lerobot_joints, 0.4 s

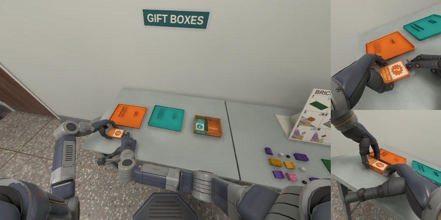R joints -36 27 -47 68 -36 -63 102, 407 241 1, 29 39 -87, 95 -3 30, 96, tips 86 -23 92, 23 111 122, 4 106 126, -10 38 59, -21 38 54. L joints 73 26 -52 84 55 -75 -24, 481 322 19, -4 -35 -94, -99 16 -1, 53, tips 15 -13 124, 24 -81 126, 6 -81 125, -10 -43 56, -22 -42 50. Torso joints 590. Base. Head 0 49. Camera 111 2 648, 66 0 -75, 0 -100 0
{"right_j1.pos": -36.4, "right_j2.pos": 27.3, "right_j3.pos": -47.2, "right_j4.pos": 68.0, "right_j5.pos": -36.3, "right_j6.pos": -62.7, "right_j7.pos": 101.9, "right_grip.pos": 100, "right_thumb_x.pos": 86.2, "right_thumb_y.pos": -23.4, "right_thumb_z.pos": 91.9, "right_index_x.pos": 23.2, "right_index_y.pos": 111.1, "right_index_z.pos": 122.0, "right_middle_x.pos": 3.9, "right_middle_y.pos": 106.5, "right_middle_z.pos": 125.6, "right_ring_x.pos": -9.5, "right_ring_y.pos": 37.8, "right_ring_z.pos": 59.2, "right_little_x.pos": -21.1, "right_little_y.pos": 38.0, "right_little_z.pos": 54.1, "left_j1.pos": 72.8, "left_j2.pos": 26.4, "left_j3.pos": -52.2, "left_j4.pos": 84.1, "left_j5.pos": 54.8, "left_j6.pos": -74.6, "left_j7.pos": -23.6, "left_grip.pos": 55, "left_thumb_x.pos": 15.3, "left_thumb_y.pos": -13.1, "left_thumb_z.pos": 124.5, "left_index_x.pos": 23.9, "left_index_y.pos": -80.6, "left_index_z.pos": 125.5, "left_middle_x.pos": 6.1, "left_middle_y.pos": -81.2, "left_middle_z.pos": 125.4, "left_ring_x.pos": -10.3, "left_ring_y.pos": -43.3, "left_ring_z.pos": 55.8, "left_little_x.pos": -22.0, "left_little_y.pos": -42.2, "left_little_z.pos": 50.4, "t1.pos": 589.5, "forward.pos": 0.0, "left.pos": 0.0, "turn_left.pos": 0.0, "pan.pos": 0.0, "tilt.pos": 48.6}

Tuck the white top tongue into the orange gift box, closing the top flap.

{"right_j1.pos": -32.5, "right_j2.pos": 24.4, "right_j3.pos": -48.1, "right_j4.pos": 70.3, "right_j5.pos": -38.2, "right_j6.pos": -56.3, "right_j7.pos": 101.3, "right_grip.pos": 100, "right_thumb_x.pos": 86.2, "right_thumb_y.pos": -23.5, "right_thumb_z.pos": 91.8, "right_index_x.pos": 20.9, "right_index_y.pos": 105.4, "right_index_z.pos": 124.2, "right_middle_x.pos": 4.0, "right_middle_y.pos": 105.8, "right_middle_z.pos": 125.2, "right_ring_x.pos": -9.6, "right_ring_y.pos": 37.9, "right_ring_z.pos": 58.7, "right_little_x.pos": -20.6, "right_little_y.pos": 38.1, "right_little_z.pos": 54.2, "left_j1.pos": 72.8, "left_j2.pos": 26.4, "left_j3.pos": -52.2, "left_j4.pos": 84.1, "left_j5.pos": 54.8, "left_j6.pos": -74.6, "left_j7.pos": -23.6, "left_grip.pos": 39, "left_thumb_x.pos": 16.5, "left_thumb_y.pos": -24.1, "left_thumb_z.pos": 123.4, "left_index_x.pos": 24.2, "left_index_y.pos": -74.7, "left_index_z.pos": 124.6, "left_middle_x.pos": 6.3, "left_middle_y.pos": -77.3, "left_middle_z.pos": 124.1, "left_ring_x.pos": -10.4, "left_ring_y.pos": -43.5, "left_ring_z.pos": 55.7, "left_little_x.pos": -21.5, "left_little_y.pos": -41.7, "left_little_z.pos": 51.2, "t1.pos": 589.6, "forward.pos": 0.0, "left.pos": 0.0, "turn_left.pos": 0.0, "pan.pos": 0.2, "tilt.pos": 48.7}
